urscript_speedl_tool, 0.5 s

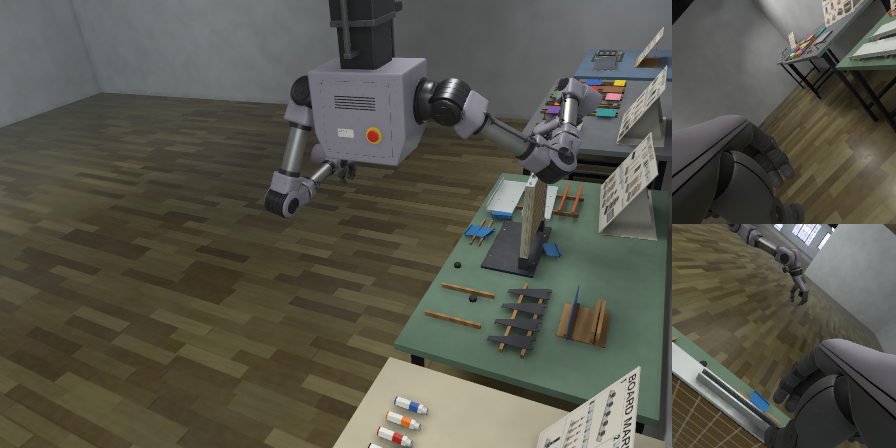R 619 727 1641, -4 100 2, -89 -4 45, 23, tips 15 28 124, 22 66 126, 5 66 125, -11 40 66, -27 37 60. L -43 870 1912, 4 96 27, -58 24 -78, 25, tips 15 -27 124, 22 -67 125, 5 -66 125, -11 -40 66, -27 -38 59. Base. Camera 1095, -5 49 87, 99 10 0

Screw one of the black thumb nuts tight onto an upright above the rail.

speedl(in_tool([0.051, 0.075, 0.007, 0.05, 0.00, -0.04]), a=5) # right
rq_move(151) # right
set_thumb([0.000, -0.017, 0.002]) # right
set_index([0.002, 0.016, 0.000]) # right
set_middle([0.000, 0.016, 0.000]) # right
set_ring([0.000, 0.000, 0.000]) # right
set_little([0.000, 0.000, 0.000]) # right
speedl(in_tool([0.000, 0.000, 0.000, 0.00, 0.00, 0.00]), a=5) # left
rq_move(189) # left
set_thumb([0.000, 0.000, 0.000]) # left
set_index([0.000, 0.000, 0.000]) # left
set_middle([0.000, 0.000, 0.000]) # left
set_ring([0.000, 0.000, 0.000]) # left
set_little([0.000, 0.000, 0.000]) # left
set_base([0.000, 0.000, 0.000])
